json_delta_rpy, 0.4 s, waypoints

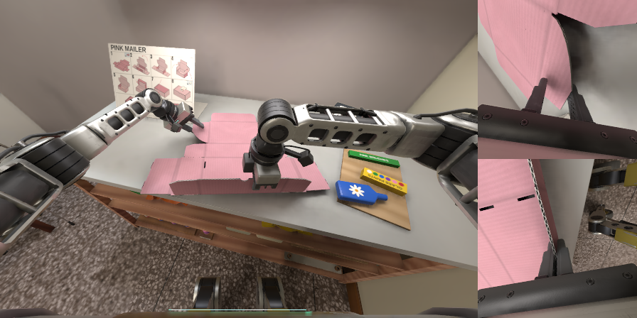R 353 -47 85, 2 8 -100, -100 -7 -2, 3. L 656 173 42, 36 -51 -78, -11 81 -58, 34. Base. Head 0 49. Camera 118 0 457, 66 0 -75, 0 -100 0

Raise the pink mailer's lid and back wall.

{"right": {"position": {"x": -3.8, "y": 5.9, "z": -30.6}, "rotation": {"roll": -3.8, "pitch": -3.6, "yaw": 0.7}, "grip": 0.00}, "left": {"position": {"x": 0.2, "y": -7.1, "z": -2.5}, "rotation": {"roll": -3.7, "pitch": -3.3, "yaw": -0.3}, "grip": 0.12}, "base": {"forward": -0.2, "left": 0.1, "turn_left": 0.0}}
